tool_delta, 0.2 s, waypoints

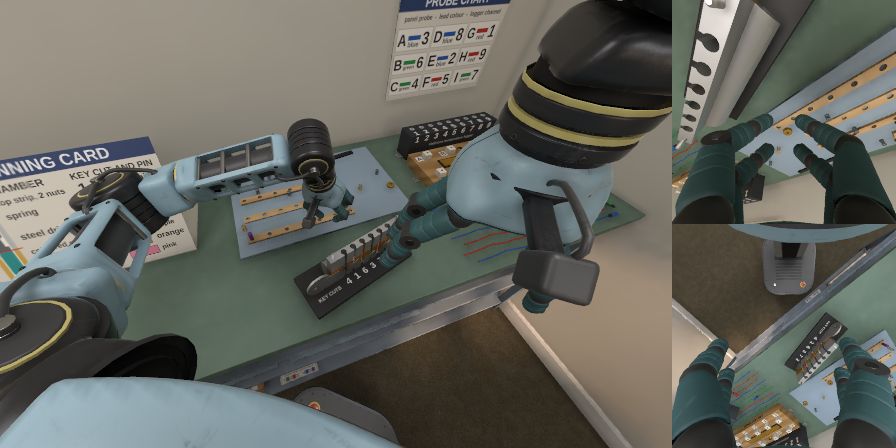R 120 207 123, 0 100 0, -94 0 34, 112, tips 19 -66 131, 19 66 131, -19 66 131, -19 -66 131. L -13 421 391, 11 94 32, -94 0 33, 22, tips 18 19 131, 19 -19 131, -19 -19 131, -19 19 131. Base. Head 20 50. Camera 572, 0 77 64, 100 0 0

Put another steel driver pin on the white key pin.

R500500500 L462548535495499486500t500500500i500500500m500500500r500499500 B500500500
